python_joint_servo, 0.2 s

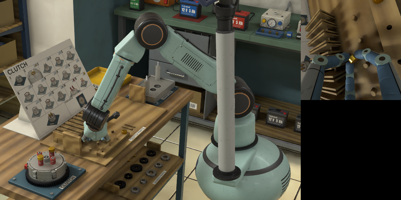R joints -34 40 110 -70 50 -33, 473 127 34, 40 -55 -74, -42 60 -68, 15, tips 0 -12 144, 17 7 146, -15 6 146. Torso joints 293. Base. Camera -476 1502 1049, 41 -79 -46, -88 -47 3
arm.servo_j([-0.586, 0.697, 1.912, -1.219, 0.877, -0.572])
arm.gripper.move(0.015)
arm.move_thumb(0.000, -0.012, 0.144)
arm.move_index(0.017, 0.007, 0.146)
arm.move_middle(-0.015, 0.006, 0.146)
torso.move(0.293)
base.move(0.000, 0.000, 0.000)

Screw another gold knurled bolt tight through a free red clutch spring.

arm.servo_j([-0.587, 0.688, 1.914, -1.214, 0.879, -0.579])
arm.gripper.move(0.000)
arm.move_thumb(0.000, -0.009, 0.143)
arm.move_index(0.006, 0.004, 0.141)
arm.move_middle(-0.005, 0.003, 0.141)
